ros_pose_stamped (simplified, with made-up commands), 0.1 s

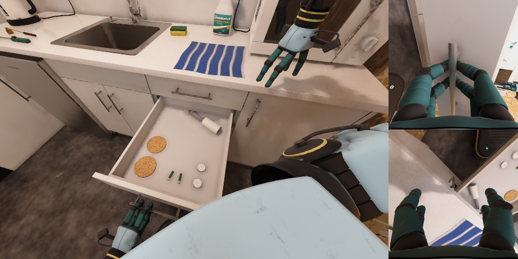R 328 -479 344, 0 0 -100, 0 100 0, 112, tips 19 -66 131, 19 66 131, -19 66 131, -19 -66 131. L 255 89 35, 67 -67 -31, 22 -22 95, 0, tips 18 2 130, 19 -5 130, -19 -4 130, -19 3 128. Camera 115 -38 584, 52 -29 -81, -49 -87 0
right_pose: {position: {x: 0.3277, y: -0.4795, z: 0.3445}, orientation: {x: 0.000, y: -1.000, z: -0.001, w: 0.001}}
right_gripper: {position: 0.1117}
right_thumb: {thumb_x: 0.0186, thumb_y: -0.0658, thumb_z: 0.1312}
right_index: {index_x: 0.0186, index_y: 0.0657, index_z: 0.1312}
right_middle: {middle_x: -0.0186, middle_y: 0.0657, middle_z: 0.1312}
right_ring: {ring_x: -0.0186, ring_y: -0.0657, ring_z: 0.1312}
left_pose: {position: {x: 0.2552, y: 0.0892, z: 0.0348}, orientation: {x: 0.747, y: 0.310, z: 0.224, w: 0.543}}
left_gripper: {position: 0.0000}
left_thumb: {thumb_x: 0.0185, thumb_y: 0.0025, thumb_z: 0.1297}
left_index: {index_x: 0.0186, index_y: -0.0048, index_z: 0.1297}
left_middle: {middle_x: -0.0186, middle_y: -0.0045, middle_z: 0.1297}
left_ring: {ring_x: -0.0186, ring_y: 0.0027, ring_z: 0.1284}

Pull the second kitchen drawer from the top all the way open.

right_pose: {position: {x: 0.3278, y: -0.4793, z: 0.3446}, orientation: {x: 0.000, y: -1.000, z: -0.001, w: 0.001}}
left_pose: {position: {x: 0.2522, y: 0.0934, z: 0.0345}, orientation: {x: 0.748, y: 0.309, z: 0.224, w: 0.544}}
left_thumb: {thumb_x: 0.0186, thumb_y: -0.0220, thumb_z: 0.1129}
left_index: {index_x: 0.0186, index_y: 0.0286, index_z: 0.1034}
left_middle: {middle_x: -0.0186, middle_y: 0.0285, middle_z: 0.1036}
left_ring: {ring_x: -0.0186, ring_y: -0.0282, ring_z: 0.1040}
